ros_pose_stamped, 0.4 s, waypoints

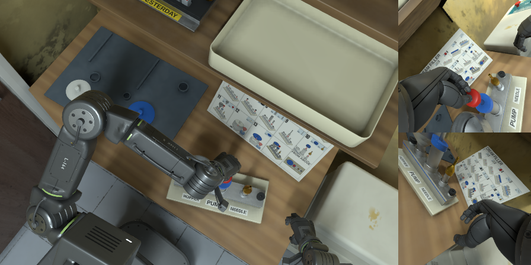R 453 -338 127, 0 0 -100, 77 64 0, 33, tips 13 17 104, 20 62 105, 5 62 105, -8 34 55, -18 32 50. L 442 -87 249, 0 -1 -100, -98 21 0, 4, tips 13 -32 104, 20 -49 105, 5 -49 105, -8 -34 55, -18 -33 50. Base. Camera 182 -125 1251, 29 17 -94, 60 -79 5
right_pose: {position: {x: 0.4527, y: -0.3379, z: 0.1272}, orientation: {x: -0.424, y: -0.906, z: -0.002, w: 0.001}}
right_gripper: {position: 0.0327}
right_thumb: {thumb_x: 0.0130, thumb_y: 0.0165, thumb_z: 0.1042}
right_index: {index_x: 0.0197, index_y: 0.0616, index_z: 0.1052}
right_middle: {middle_x: 0.0052, middle_y: 0.0620, middle_z: 0.1053}
right_ring: {ring_x: -0.0080, ring_y: 0.0340, ring_z: 0.0552}
right_little: {little_x: -0.0176, little_y: 0.0325, little_z: 0.0497}
left_pose: {position: {x: 0.4424, y: -0.0869, z: 0.2490}, orientation: {x: 0.628, y: -0.778, z: 0.003, w: 0.001}}
left_gripper: {position: 0.0041}
left_thumb: {thumb_x: 0.0130, thumb_y: -0.0320, thumb_z: 0.1041}
left_index: {index_x: 0.0197, index_y: -0.0487, index_z: 0.1049}
left_middle: {middle_x: 0.0050, middle_y: -0.0486, middle_z: 0.1050}
left_ring: {ring_x: -0.0081, ring_y: -0.0340, ring_z: 0.0554}
left_little: {little_x: -0.0180, little_y: -0.0330, little_z: 0.0499}
base: {forward: 0.0000, left: 0.0000, turn_left: 0.000}

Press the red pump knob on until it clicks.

right_pose: {position: {x: 0.4528, y: -0.3381, z: 0.1269}, orientation: {x: -0.424, y: -0.906, z: -0.002, w: 0.001}}
right_gripper: {position: 0.0329}
right_thumb: {thumb_x: 0.0137, thumb_y: 0.0160, thumb_z: 0.1041}
right_index: {index_x: 0.0199, index_y: 0.0619, index_z: 0.1052}
right_middle: {middle_x: 0.0056, middle_y: 0.0615, middle_z: 0.1048}
right_ring: {ring_x: -0.0080, ring_y: 0.0340, ring_z: 0.0547}
right_little: {little_x: -0.0174, little_y: 0.0324, little_z: 0.0497}
left_pose: {position: {x: 0.4414, y: -0.0863, z: 0.2359}, orientation: {x: 0.628, y: -0.778, z: 0.002, w: 0.001}}
left_gripper: {position: 0.0065}
left_thumb: {thumb_x: 0.0129, thumb_y: -0.0299, thumb_z: 0.1036}
left_index: {index_x: 0.0197, index_y: -0.0490, index_z: 0.1049}
left_middle: {middle_x: 0.0050, middle_y: -0.0488, middle_z: 0.1051}
left_ring: {ring_x: -0.0081, ring_y: -0.0340, ring_z: 0.0556}
left_little: {little_x: -0.0179, little_y: -0.0330, little_z: 0.0496}
